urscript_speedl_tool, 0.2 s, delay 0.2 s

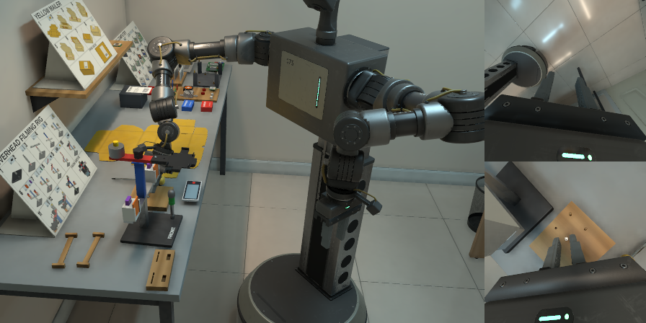R -289 948 1427, -30 87 -40, -80 0 60, 18. L 247 745 926, 0 100 0, -79 0 -62, 42. Base. Camera 1002, 2 50 86, 100 -4 0

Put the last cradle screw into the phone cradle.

speedl(in_tool([-0.005, 0.002, 0.055, 0.00, 0.00, 0.00]), a=5) # right
rq_move(212) # right
speedl(in_tool([0.000, 0.000, 0.000, 0.00, 0.00, 0.00]), a=5) # left
rq_move(158) # left
set_base([0.000, 0.000, 0.00])
